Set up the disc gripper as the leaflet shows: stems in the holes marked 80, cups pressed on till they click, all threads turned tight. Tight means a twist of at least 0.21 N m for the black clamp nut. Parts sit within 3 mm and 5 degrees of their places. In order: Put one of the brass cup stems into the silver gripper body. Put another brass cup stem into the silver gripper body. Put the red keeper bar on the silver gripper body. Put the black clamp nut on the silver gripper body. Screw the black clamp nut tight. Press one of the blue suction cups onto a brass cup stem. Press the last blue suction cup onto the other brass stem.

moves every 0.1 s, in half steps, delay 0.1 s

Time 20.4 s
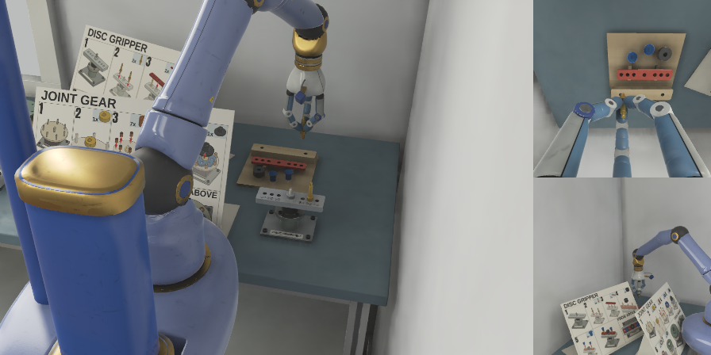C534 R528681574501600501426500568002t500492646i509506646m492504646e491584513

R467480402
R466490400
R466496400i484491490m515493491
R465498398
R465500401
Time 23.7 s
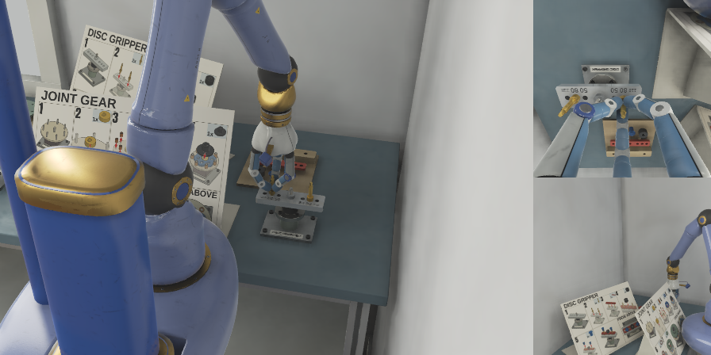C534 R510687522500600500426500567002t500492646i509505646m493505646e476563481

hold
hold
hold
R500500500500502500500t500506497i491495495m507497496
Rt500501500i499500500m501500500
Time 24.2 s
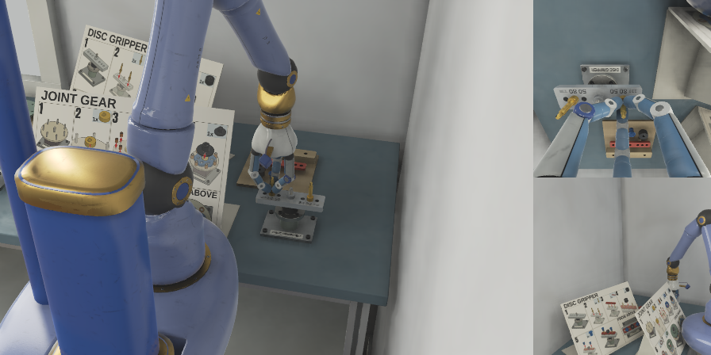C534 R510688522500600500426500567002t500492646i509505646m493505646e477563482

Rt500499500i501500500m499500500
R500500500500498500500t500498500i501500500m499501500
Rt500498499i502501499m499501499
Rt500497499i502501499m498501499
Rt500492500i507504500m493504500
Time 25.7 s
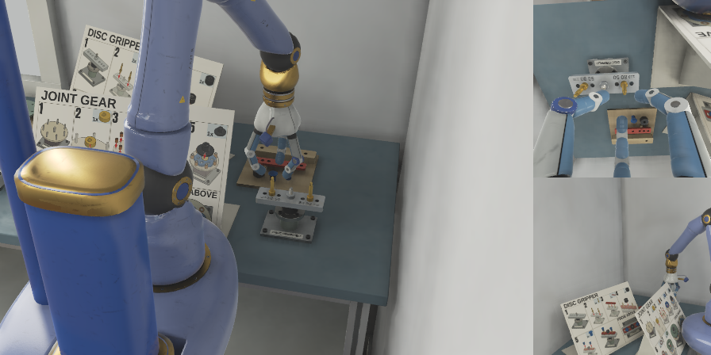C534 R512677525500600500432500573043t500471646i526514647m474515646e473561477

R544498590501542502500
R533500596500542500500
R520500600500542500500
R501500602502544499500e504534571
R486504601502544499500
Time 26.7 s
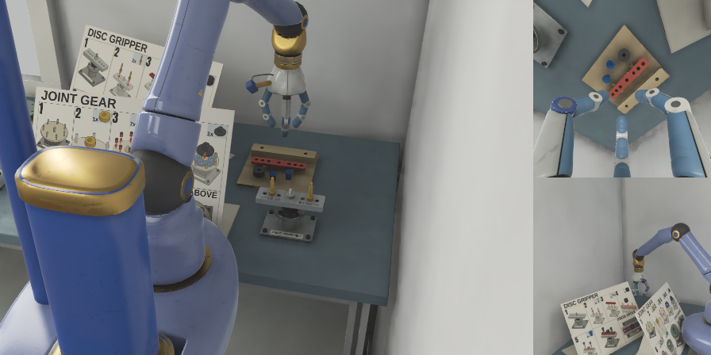C534 R516682574499600499504501600043t500471646i526515647m474515646e481580514

R496556509502522499500
R498538501502514499500
R499522498
R500508500
hold
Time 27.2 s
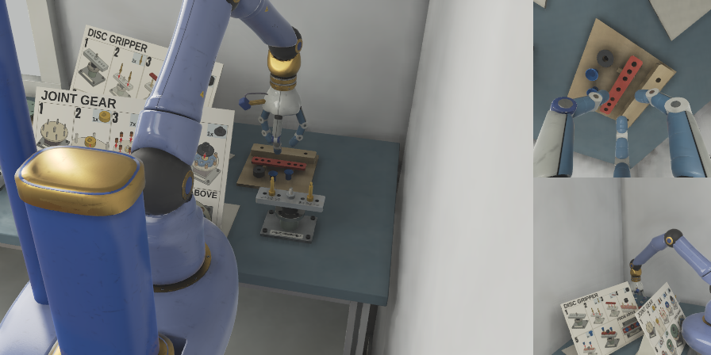C534 R515695577500600500522500598043t500471646i526515647m474515646e481587520

R500500500
hold
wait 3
R502516499
R502530499500502500500
R500536500
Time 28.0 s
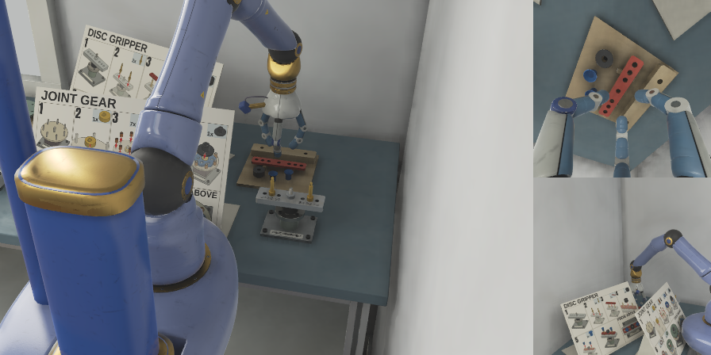C534 R515698577500600500522500598043t500471646i526515647m474515646e481587521

R500534500
R499528498
R500520500
R500514500
R500512500
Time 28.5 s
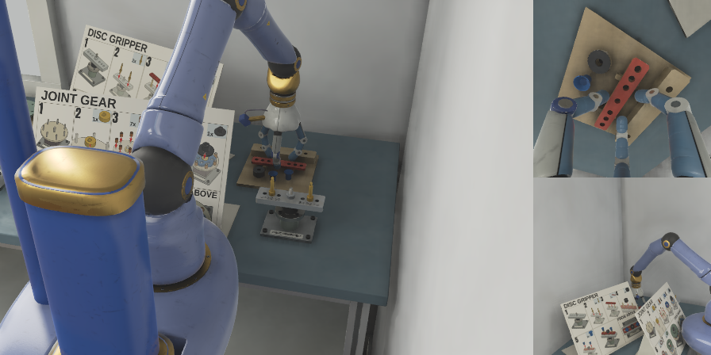C534 R515706577500600500523500597043t500471646i526515647m474515646e483591524

hold
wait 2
R500500500
Rt500502500i498499500m502499500
Rt500504500i496498500m504498500
Ri496498500
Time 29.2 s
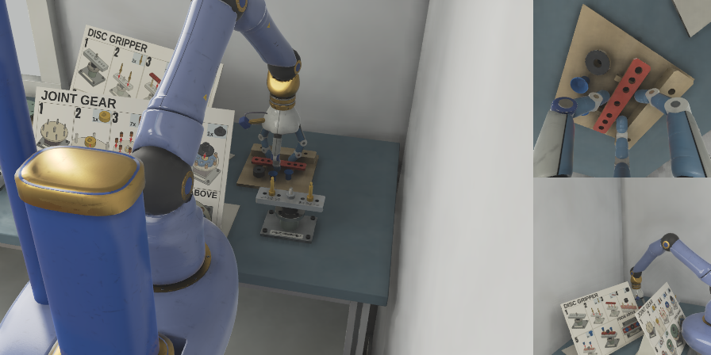C534 R515707577500600500523500597041t500472646i525514647m475514646e483592524

Rt500504500i496498500m504498500
Rt500504500i496498500m504498500
Rt500499500i496497500
Ri500499500m504497500
Ri501500500m504497500
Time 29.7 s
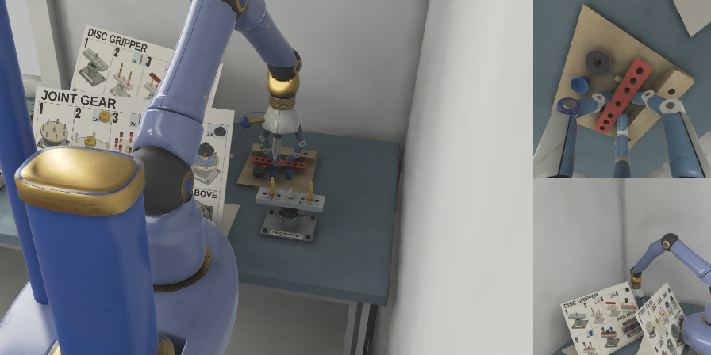C534 R515707577500600500523500597033t500474647i520512647m480512647e483592524

Rm504497500
Rm504497500
Rt500502500i497498499m502498499
Rt500506498i492496497m505497497
Rt500509497i489494495m509494495
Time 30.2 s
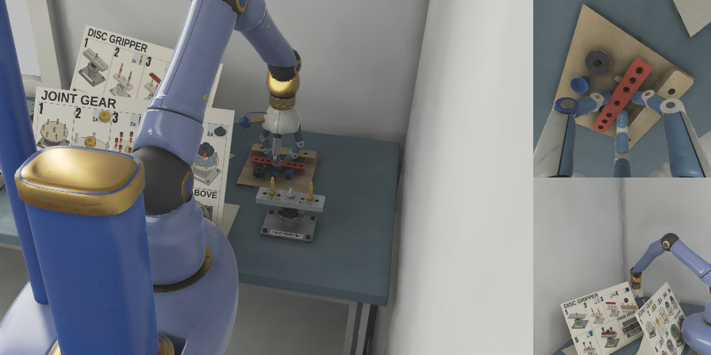C534 R515707577500600500523500597030t500473647i520511647m483510647e483592524

Rt500510496i491494495m509494495
Rt500509497i492494497m508493496
Ri496495498
Rt500509497m504494497
Ri496495498m505494497
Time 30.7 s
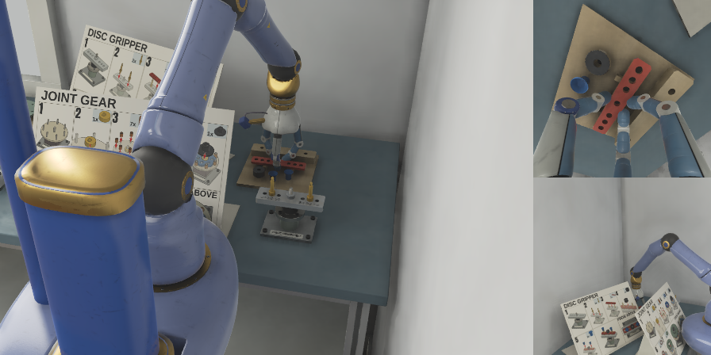C534 R515707577500600500523500597021t500474646i512509644m489509644e483592524

hold
R500496500
R500482500
R502464499
R501442497
R502422495
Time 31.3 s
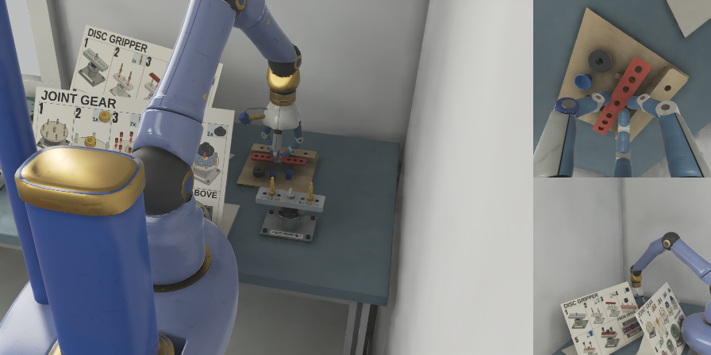C534 R515703577500600500523500597021t500474646i512509644m490509644e482590523

R507410487
R513406477500498500500
R523416463
R531430447
R537456430
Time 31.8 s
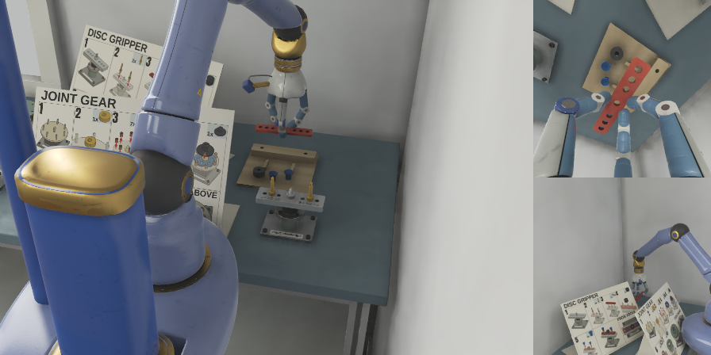C534 R518680572500600501522499598020t500474646i511509644m490509644e480578511

R540482415
R531496406
R518498402
R500498400
R486500403
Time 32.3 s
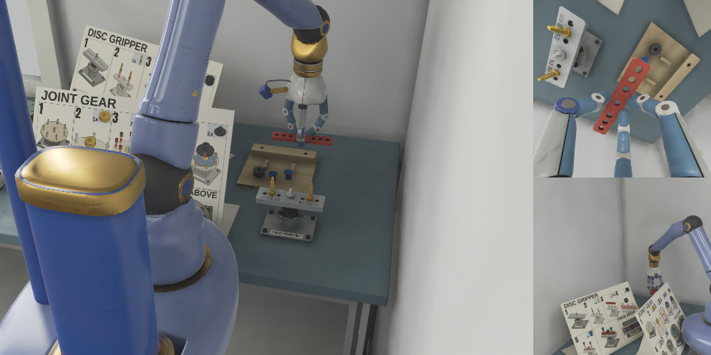C534 R526674549500600501522499598020t500474646i511509644m490509644e480569496

R477502410
R475504420
R477508437
R482512455
R490514473
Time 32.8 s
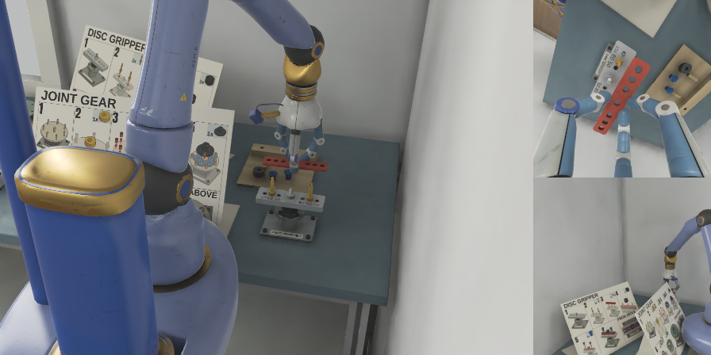C534 R521676525500600501522499598020t500474646i511509644m490509644e475562481

R496514488
R500508496m503493497
hold
R500500500
hold
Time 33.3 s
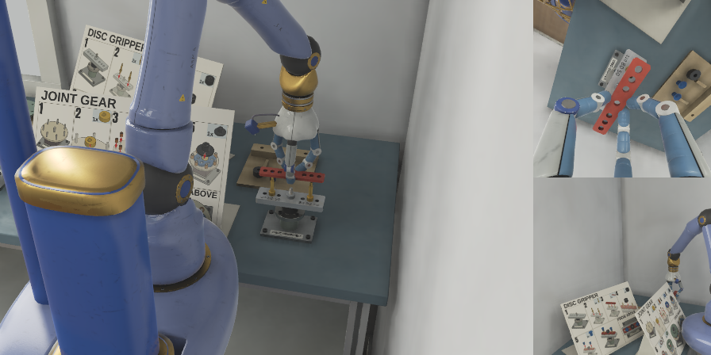C534 R519678522500600500522500598020t500474646i511509644m490509644e475562480

hold
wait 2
R500502500
R500506500
R500508500
R502510499
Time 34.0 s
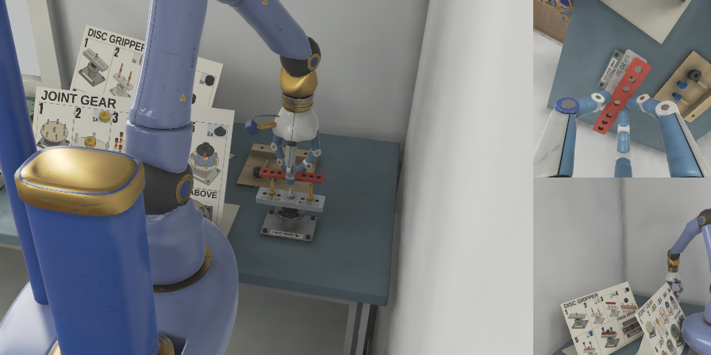C534 R519679522500600500522500598020t500474646i511509644m490509644e475562481

R502510499
R500510500
R498510501
R500510500
R500508500
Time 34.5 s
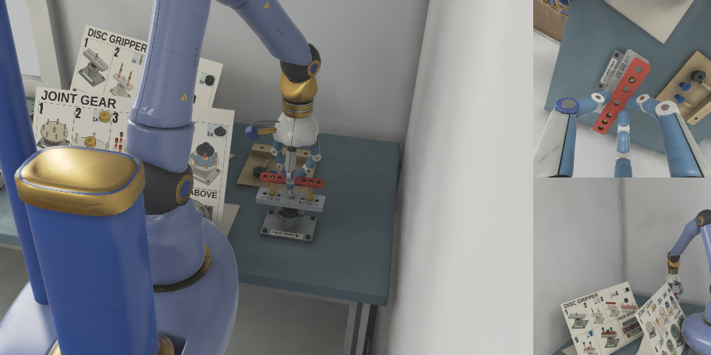C534 R520682522500600500522500598020t500474646i511509644m490509644e476563483

R500508500
R500510500
R500510500i498494498m502493498
R500510500
R500510500
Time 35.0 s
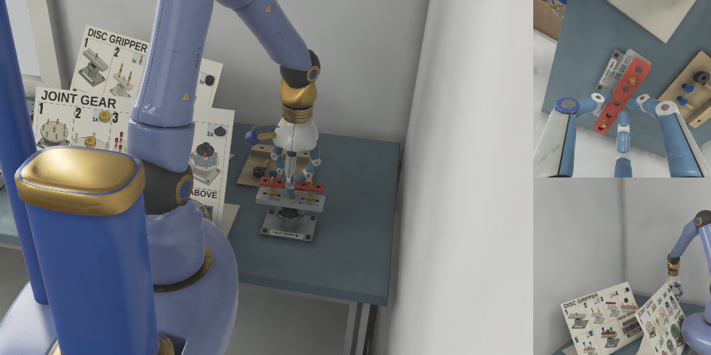C534 R520685522500600500522500598020t500474646i511509644m490509644e477564484

R500510500
R500508500
R500508500
R500510500
R500510500
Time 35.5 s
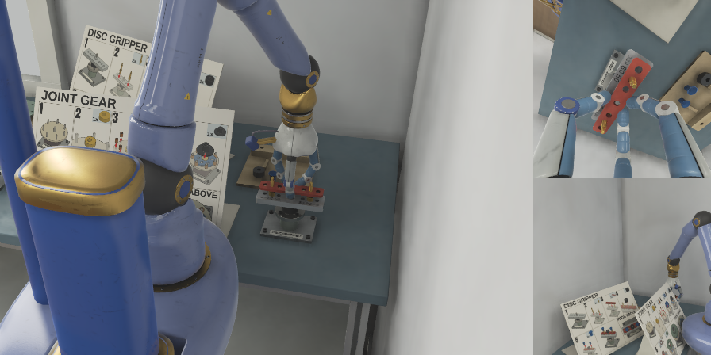C534 R520687522500600500522500598020t500473647i511509644m489509644e479565486

R500508500
R500506500
hold
R500500500
hold
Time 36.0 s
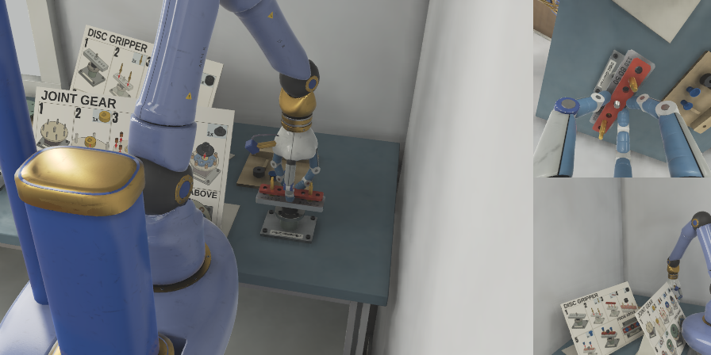C534 R520689522500600500522500598020t500473647i511509644m489509644e479565488

hold
R500500500
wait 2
R500500500501502502500t500509497i498496498m503495498
Rt500504499i499498499m501498499
Rt500499500i501500500m499500500
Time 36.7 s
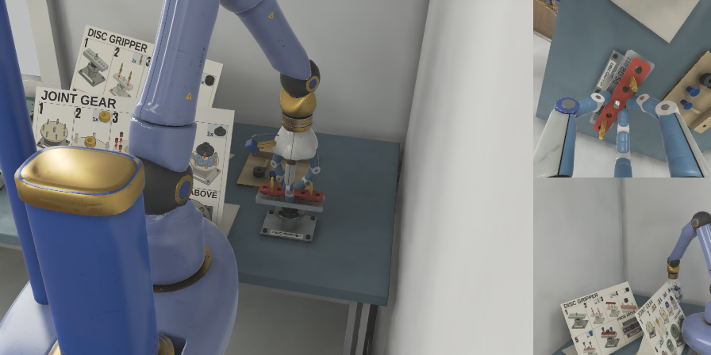C534 R520689522499600501523500597021t500473647i511509644m489509644e480565487

R500500500500498500500t500499500i501500500m499500500
Rt500498500i502501500m498500500
Rt500498500i502501500m497501500
Rt500497499i504502500m496502500
hold
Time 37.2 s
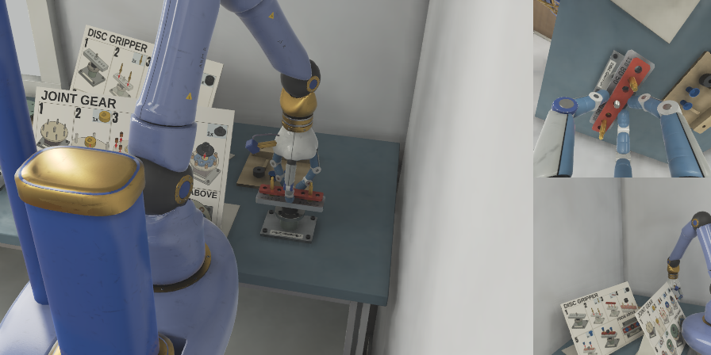C534 R520689522499600501522500598026t500470647i513510644m487510645e480565487

R500496500t500499500i507503501m493503501
R500482500t500502501i507502502m492503502
R500466500t500504501i506502502m493502502
R500452500t500503500i504501501m495501501
R504446507i503501501
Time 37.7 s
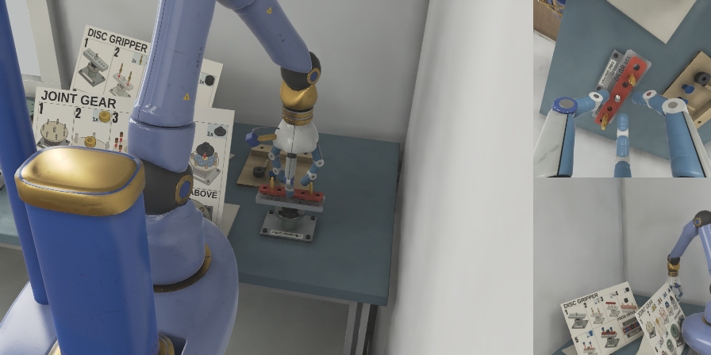C534 R520684522499600501522499598037t500471647i522513646m478514646e478564485

R511456528500498500500
R517472552
R514488577500496500500
R505496588500494500500
R483500591
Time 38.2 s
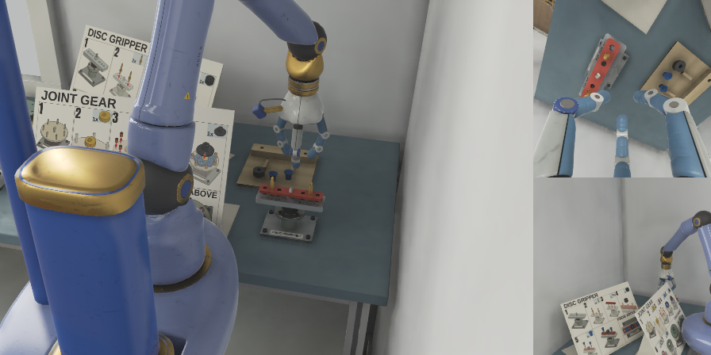C534 R523675535499600500520500598039t500472647i524514647m476514646e477564486

R460502590502496499500
R443504583502494499500
R436510575
R442530565500496500500
R451552556500496500500
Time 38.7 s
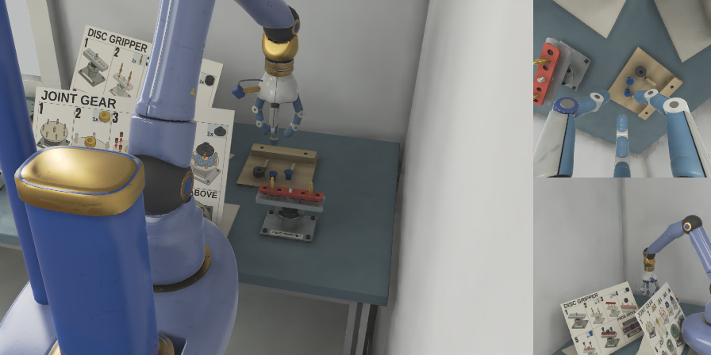C534 R510677558500600500516500599040t500472647i524514647m476514646e476569499

R463568541502496499500
R477574524503496501500
R490564510503496501500
R497550504
R500534500
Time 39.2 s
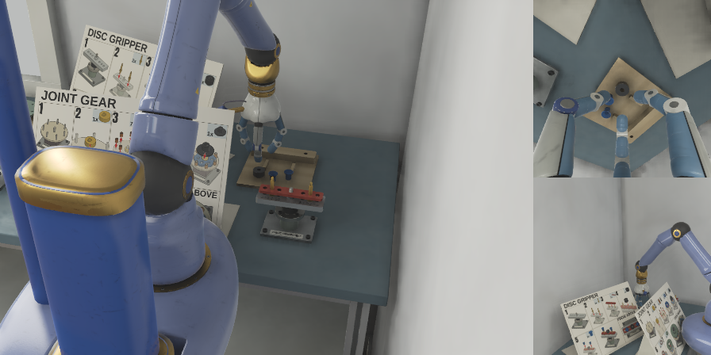C534 R503695566500600500512500599040t500472647i524514647m476514646e476577512

R499520498
R500510500
hold
R502500499
hold
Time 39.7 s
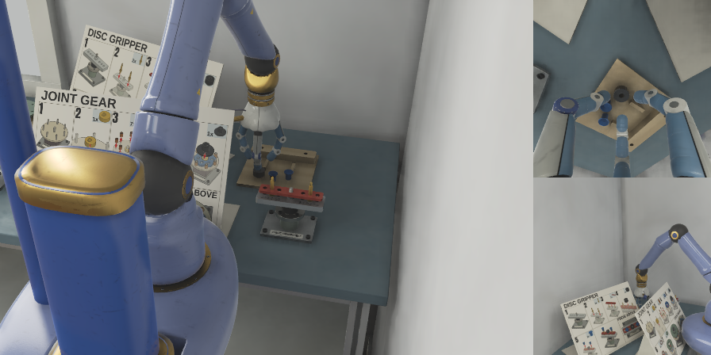C534 R503699566500600501512499599040t500472647i524514647m476514646e477580514

hold
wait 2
R499512498
R496526497
R497530499
R499524498
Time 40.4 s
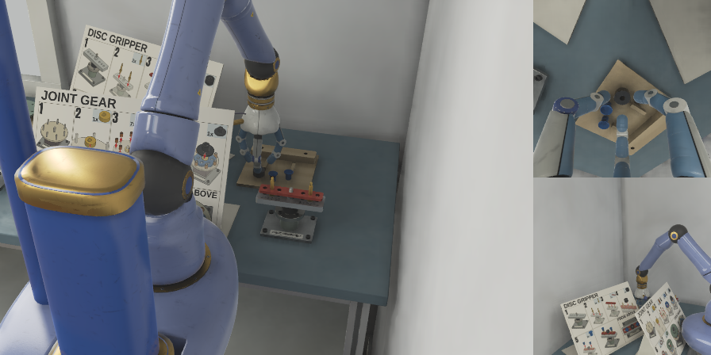C534 R503702566500600501512500599040t500472647i524514647m476514646e478581515

R500518500500498500500
R500512500
hold
hold
hold
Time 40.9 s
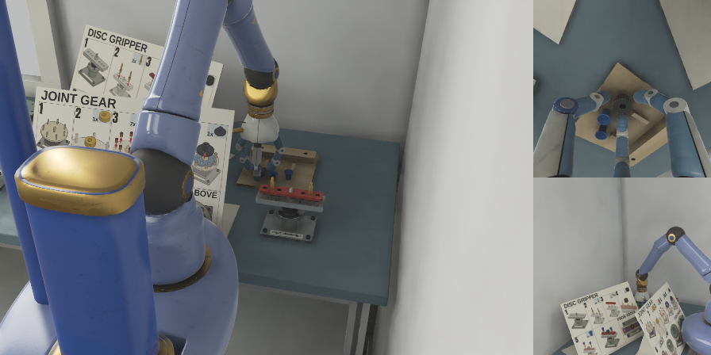C534 R502707566499600500511500599040t500472647i524514647m476514646e479583518

Rt500505500i496497500m504498500
hold
Rt500505500i495497500m504498500
R500500500t500505500i495498500m504497500
Rt500505500i495498500m504497500
Rt500505500i495497500m504497500
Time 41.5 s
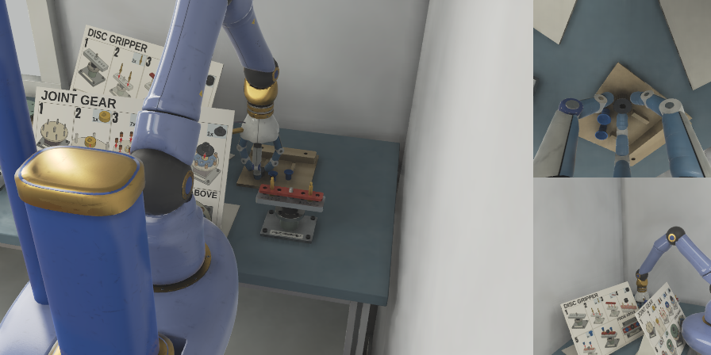C534 R502707566500600500511500599028t500478647i519511647m480511647e479583517

Rt500501500i498498500m501500500
Rt500504498i495497497m505497497
Rt500507496i491494494m510495495
Rt500510495i487493493m513493493
Rm512493494
